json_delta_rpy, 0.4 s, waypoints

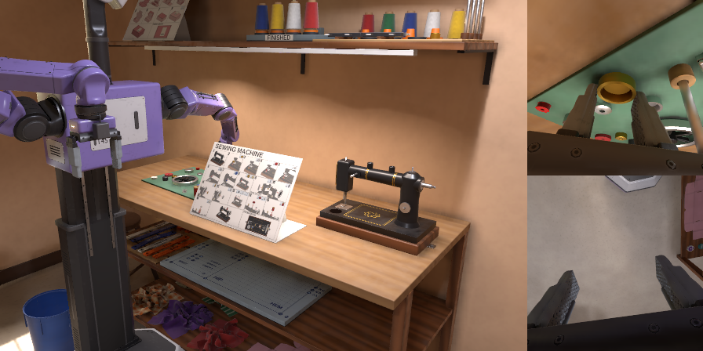R 367 -210 1151, 0 0 -100, 0 100 0, 94. L -222 698 834, -34 -31 -89, 67 -74 0, 43. Base. Camera 1351 -728 1445, -63 72 -29, 76 66 1

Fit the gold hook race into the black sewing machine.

{"right": {"position": {"x": 0.2, "y": -0.5, "z": -0.1}}, "left": {"position": {"x": -56.3, "y": -60.0, "z": 124.3}, "rotation": {"roll": 3.2, "pitch": -0.1, "yaw": -2.3}, "grip": 0.35}, "base": {"forward": 0.2, "left": 0.0, "turn_left": 0.0}}
